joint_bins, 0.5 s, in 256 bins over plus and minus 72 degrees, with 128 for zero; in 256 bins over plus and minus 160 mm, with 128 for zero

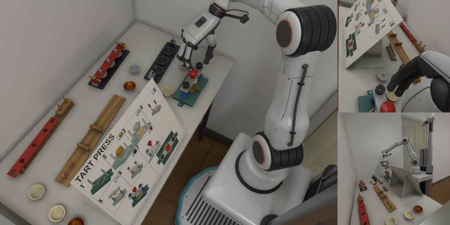R joints 44 16 99 3 100 -138, 456 -216 182, -15 9 -98, 55 84 -1, 51, tips 21 30 176, 33 102 178, 9 103 178, -14 57 93, -31 56 84. Torso joints 510. Base. Camera 152 467 973, 29 -45 -84, -83 -56 2

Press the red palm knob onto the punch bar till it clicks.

136 116 134 120 139 120 95 128 128 128 128 128 128 128 128 128 128 128 128 129 127 128 128 128 128 128
